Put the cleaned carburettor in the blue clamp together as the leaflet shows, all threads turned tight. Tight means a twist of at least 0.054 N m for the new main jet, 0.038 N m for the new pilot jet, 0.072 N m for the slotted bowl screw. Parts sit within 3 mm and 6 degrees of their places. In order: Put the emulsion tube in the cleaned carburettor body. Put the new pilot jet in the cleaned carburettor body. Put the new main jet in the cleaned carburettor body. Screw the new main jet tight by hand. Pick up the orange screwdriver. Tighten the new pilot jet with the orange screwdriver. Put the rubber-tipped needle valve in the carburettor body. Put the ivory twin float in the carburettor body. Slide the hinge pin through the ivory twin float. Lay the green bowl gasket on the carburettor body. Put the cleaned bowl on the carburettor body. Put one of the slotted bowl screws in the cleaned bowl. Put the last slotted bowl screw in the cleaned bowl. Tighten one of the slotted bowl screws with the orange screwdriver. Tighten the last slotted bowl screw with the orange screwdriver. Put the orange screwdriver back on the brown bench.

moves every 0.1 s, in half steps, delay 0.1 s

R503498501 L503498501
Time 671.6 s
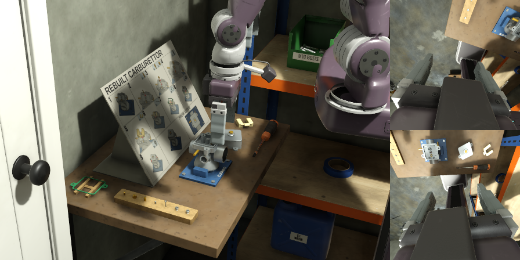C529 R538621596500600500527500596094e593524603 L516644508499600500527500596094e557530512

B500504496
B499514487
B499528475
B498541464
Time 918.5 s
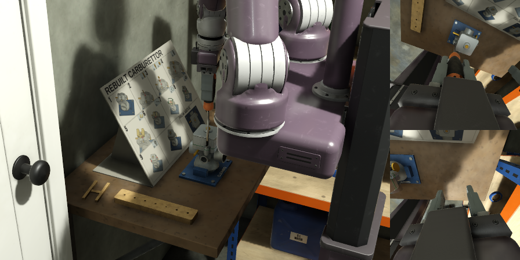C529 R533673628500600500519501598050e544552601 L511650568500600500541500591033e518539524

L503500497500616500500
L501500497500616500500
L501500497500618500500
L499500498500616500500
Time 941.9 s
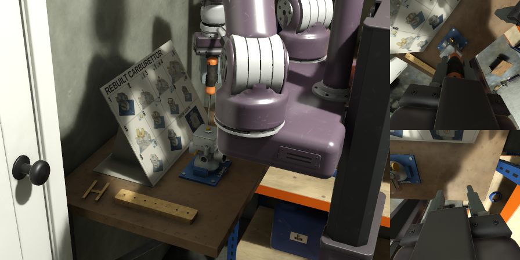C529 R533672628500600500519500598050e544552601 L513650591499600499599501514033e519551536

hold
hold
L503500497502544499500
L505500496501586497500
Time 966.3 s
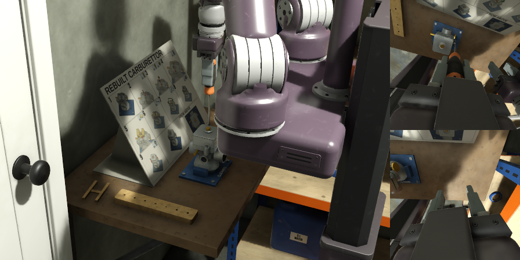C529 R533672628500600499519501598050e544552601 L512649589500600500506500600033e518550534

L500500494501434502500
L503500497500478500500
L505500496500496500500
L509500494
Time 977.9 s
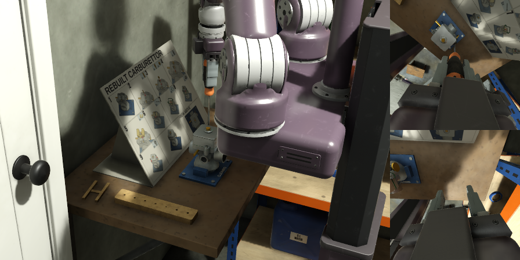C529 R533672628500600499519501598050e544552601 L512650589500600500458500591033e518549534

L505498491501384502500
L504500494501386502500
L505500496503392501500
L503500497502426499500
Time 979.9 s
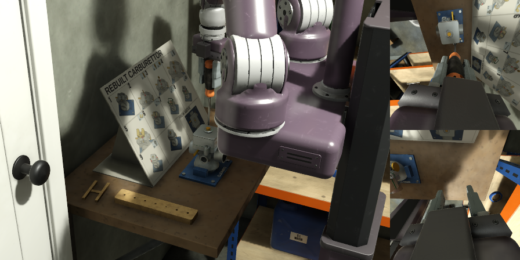C529 R533672628500600500519501598050e544552601 L513650588500600500430500571033e519549534

L499500503500610500500
L499500503500610500500
L499500503500608500508
L501500502500610500500
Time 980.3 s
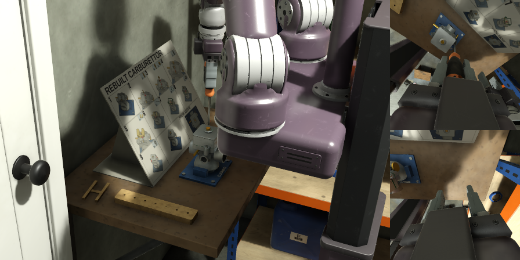C529 R533672628500600500519500598050e544552601 L512651589500600500503500600034e518550535

L501500504501608497500
L503500503499608498508
L503500503502608499500
L505500502502608499508
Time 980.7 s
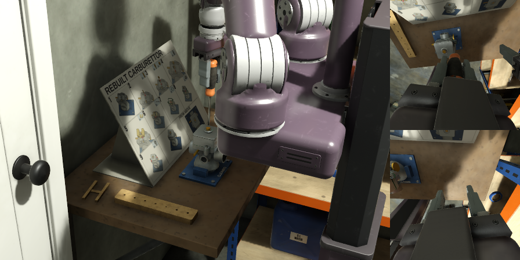C529 R533672628500600500519500598050e544552601 L513651590500600499575501567034e519551536

L507498501502608499500
L506498500502608499500
L506498498501606497500
L505498496499608498508
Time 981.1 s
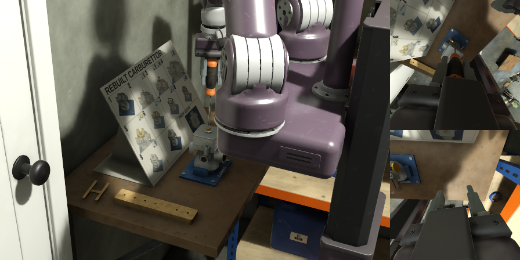C529 R533673628500600499519501598050e544552601 L514651590500600500600500492032e519551536

L505498496500606500508
L507500495502606499508
L504498494500600500500
L504498494500564500500
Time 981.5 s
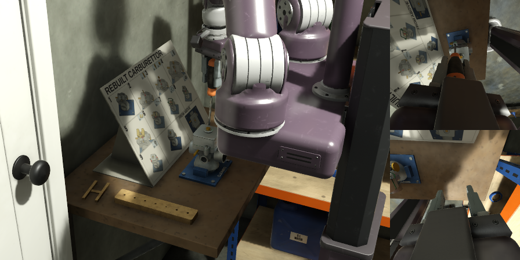C529 R533672628500600500519501598050e544552601 L515651590500600500564500423033e520551535

L503498497500526500508
hold
hold
hold
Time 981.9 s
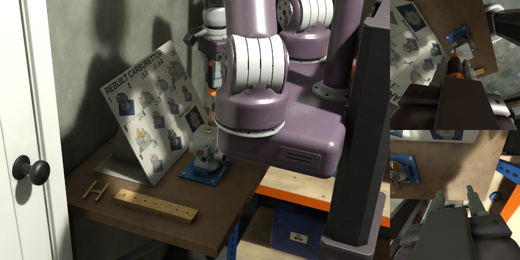C529 R533672628500600500519501598050e544552601 L515651590500600500548500412033e520551535

hold
L499498498501492502490
L499496498501486502500
L501492497503488501500
L500488496
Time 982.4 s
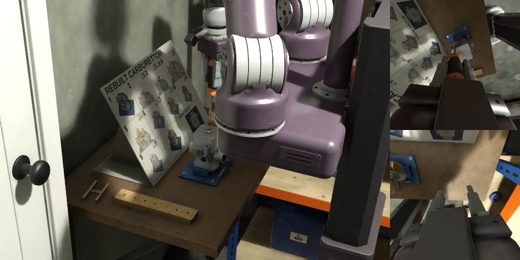C529 R533673628500600499519501598050e544552601 L515650590500600500554500416032e520550535

L500480496
L501474497
L501474497498500501500
L501476497
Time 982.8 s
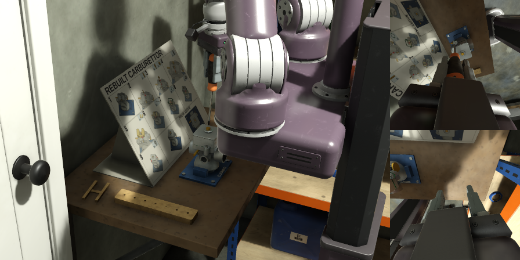C529 R533672628500600500519501598050e544552601 L515646590500600501554501416032e520548534

L501484497
hold
hold
L499484498
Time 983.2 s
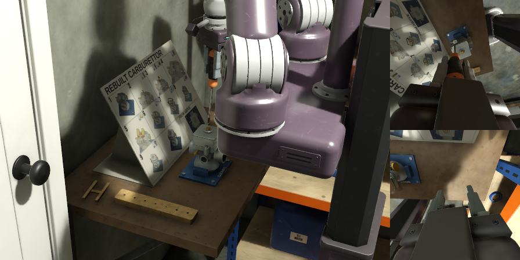C529 R533672628500600499519501598050e544552601 L515644590499600500554500416032e520547533

L499474498
Re496496512 L501480497e501492497
Re490490523 Le499500498
Re488488529 Le500506500
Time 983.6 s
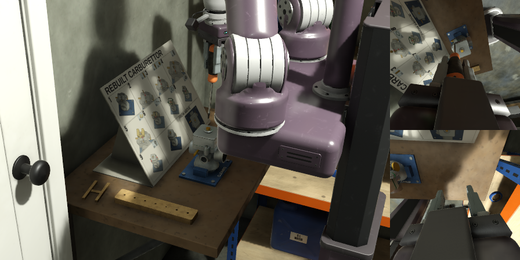C529 R533672628500600499519501598050e543551603 L515640590499600500554500416032e520545532

hold
R499498496502500499514 L500498496499498498500
R490494485508498503500 L482490481500484496500
R476488473514496509500 L461480466503466492500
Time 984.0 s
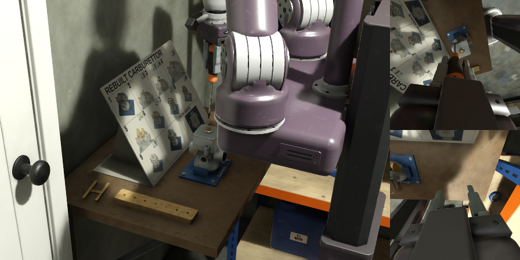C529 R532673628500600501519499598063e542550605 L514640590500600500556499417032e520545532

R459484458523494514500 L444482458504452490500
R445480444527492519500 L438494454503446490500
R443478443523488525500 L434506453500442489500
R444480445510484537500 L433514451501438487500
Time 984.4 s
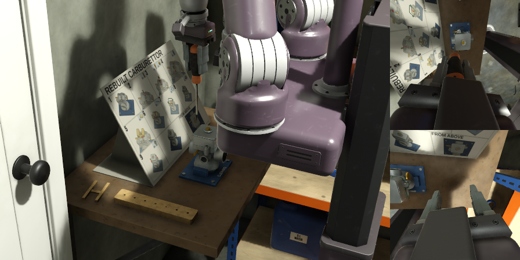C529 R522669617485597520514482597064e541547589 L499639579509600504586494449032e510540524

R443484443497478546500 L431520452501436487500
R446484446486474551500 L430528455501436487500
R445480438482470552500 L430530455501436487500
R441474427484466552500 L431532452500436485500
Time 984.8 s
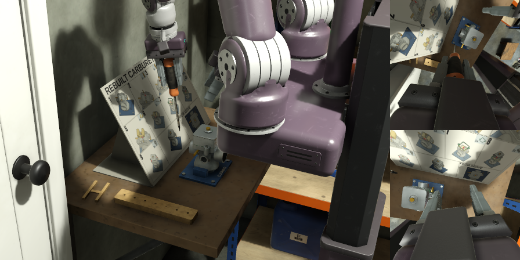C529 R509665605449586508500491600064e541547597 L483645570517598512599484496032e498541519

R437470418484464552500 L441530455501444487500
R435470414483462550500 L454524467501458491500
R436470416484460547500 L472516479500472494500
R439470419483460543500
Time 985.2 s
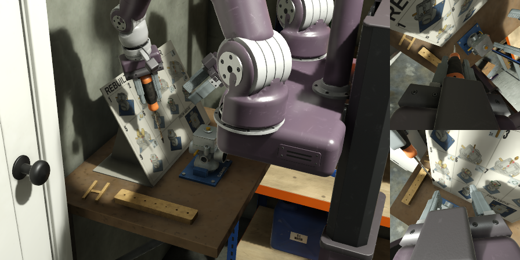C529 R494659587424563481474497596064e537555601 L473651562520596519592475529032e490544515

R444470419481460540500 L499498498
R447470422482462535500
R458476433483466528500
R475484454486470519500
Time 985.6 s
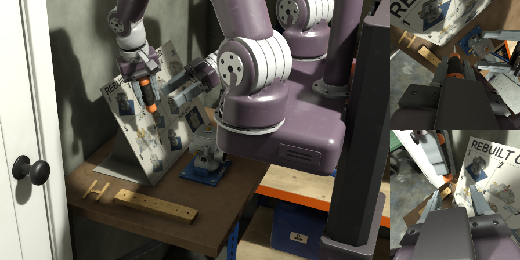C529 R483653571421538452448499585064e527563601 L472651562520596519592475529032e490544515

R489490472490478513500
hold
R501498497
R502498499500500500500
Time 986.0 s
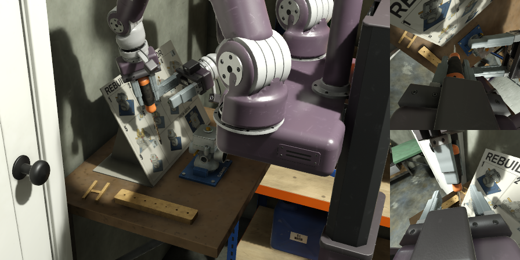C529 R481652568424532443440500580064e525566601 L472651562520596519592475529032e490544515

hold
hold
R493502492
R485506489
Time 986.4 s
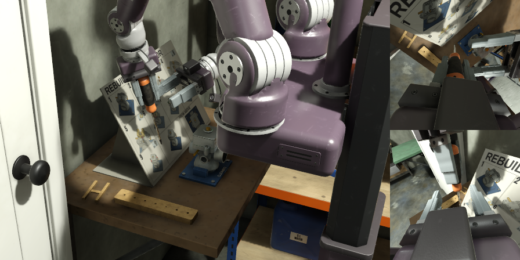C529 R481652568424532443440500580064e525566602 L472651562520596519592475529032e490544515

R477510486
R471512481
R474510483
R481506484
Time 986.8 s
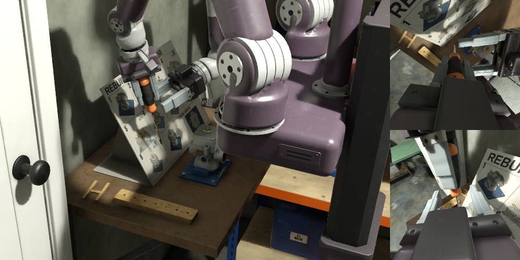C529 R474655564424532443440500580064e519569597 L472651562520596519592475529032e490544515

R487504488
R492504490
hold
R500498496
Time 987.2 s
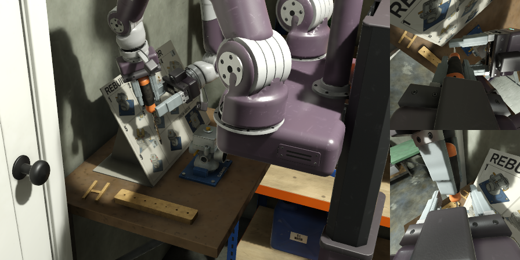C529 R472656562424532443440500580064e517570595 L472651562520596519592475529032e490544515

R501498497500500500494
hold
R502498499500500500494
hold
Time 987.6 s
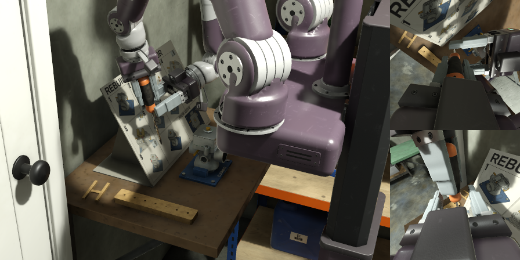C529 R472656562424531443440500580052e517570595 L472651562520596519592475529032e490544515

R501498497501500502494
hold
R501498497500500500494
hold
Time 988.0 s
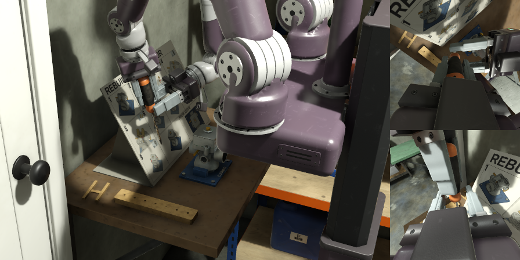C529 R472656562424531443440500580040e517570595 L472651562520596519592475529032e490544515

R501498497502500499494
hold
R501498497500500500494
hold
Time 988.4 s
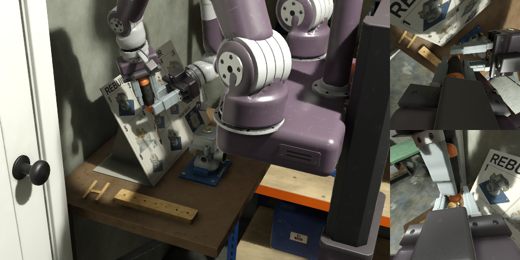C529 R472656562424532443440500580028e517570595 L472651562520596519592475529032e490544515

R501498497500500500494
hold
R502500499500500500494
hold
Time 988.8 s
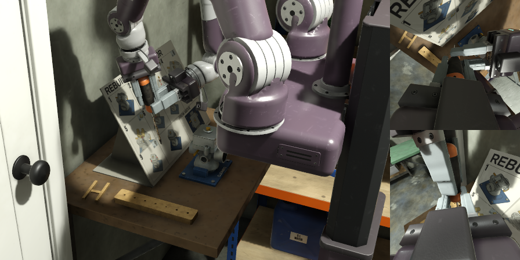C529 R472656562424532443440500580026e517570595 L472651562520596519592475529032e490544515

hold
hold
R501498497 L502498495500500500538
hold
L501496497
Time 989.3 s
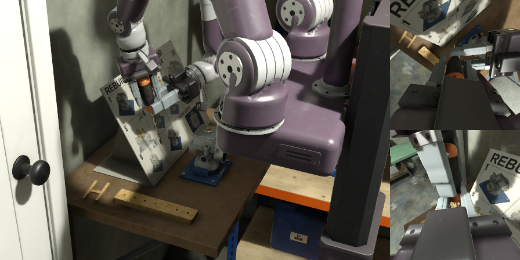C529 R472656562424532443440500580026e517570595 L472651562520596519592475529056e490544515

hold
L499490496
L497476493
L494456490
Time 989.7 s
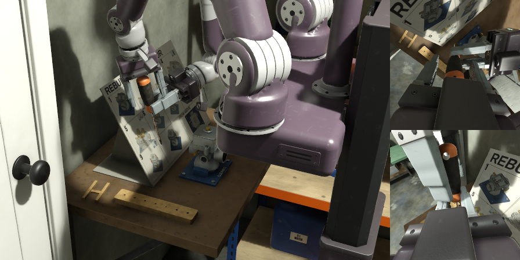C529 R472656562424532443440500580026e517570595 L472649562520596519592475529070e490543515

L490438485
L490430480498500501500
L492430475495500504500
R503486501499502496500 L506446457489500511500
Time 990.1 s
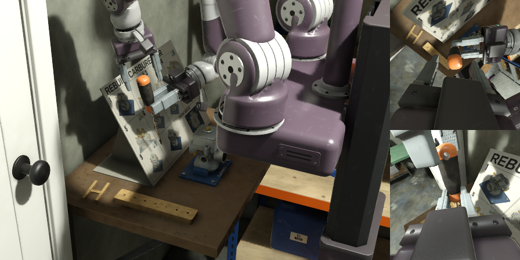C529 R472656562424532443440500580026e517570595 L470636559519597518593476530070e492536509

R507466506497508488500 L527472433480502521500
R519446514495518476500 L537490427476502525500
R535432527491532462500 L534496439478502522500
R552442539488544455500 L520498460486502514500
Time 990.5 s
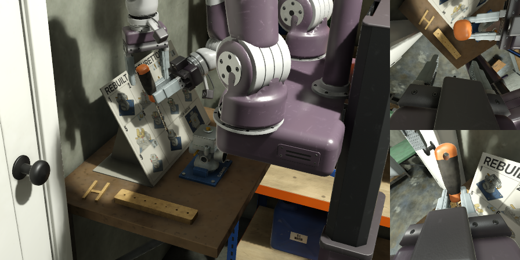C529 R476646566423543453454514588026e523553592 L476631545502600503595497531070e504526501

R566472551487552451500 L508500482
R573506559487556451500
R577534562487556456500 L500500500
R578550561489556461500
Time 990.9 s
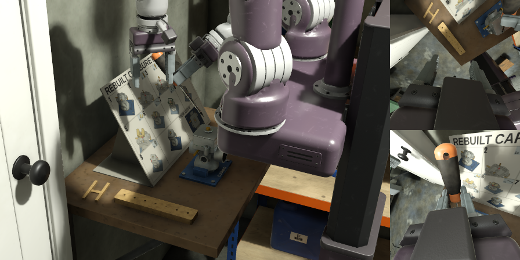C529 R492646579428566479501532595026e535539591 L476631542500600501595500531070e505525501

R578562559490556465500
R578568555490558470500
R577568553491558471500
R577568551488558470500
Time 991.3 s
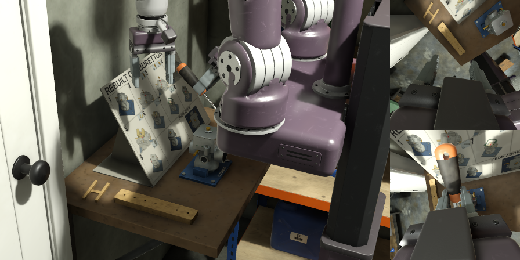C529 R509660592440580501547534581026e540546599 L477631543500600501595500531070e505525501

R577570551486560471500
R579570552487562473500
R580568550487562473500
R578566549485562474500
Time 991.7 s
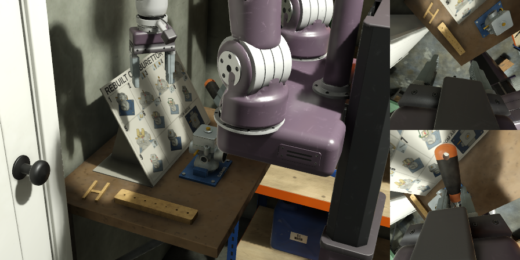C529 R526675604461591514584529546026e544556607 L476631543500600501595500531070e505525501

R577566547484562476500
R578566544484560476500
R578566544482558477500
R578566544482558477500
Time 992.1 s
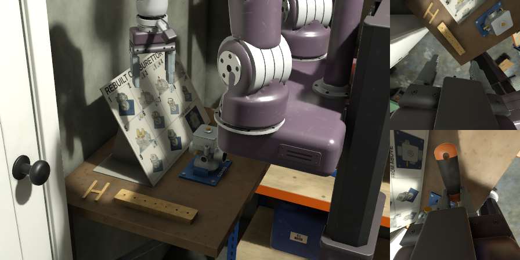C529 R543690614483598513599517501026e551566616 L477631543500600501595500531070e505525501

R577562542483554474500
R568560535485546478500
R554558528485538489500
R538552519487528494500
